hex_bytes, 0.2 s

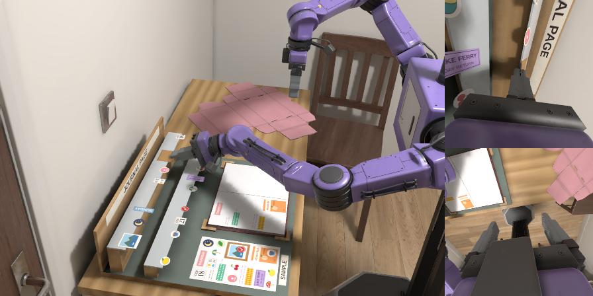R 233 634 1316, 0 100 0, 18 0 98, 94. L -127 814 1190, -91 38 17, -37 -93 7, 0. Base. Camera 919, 1 55 84, 100 -2 0

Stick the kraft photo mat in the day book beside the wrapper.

800800800800800800000802898800800800800FFF800800800
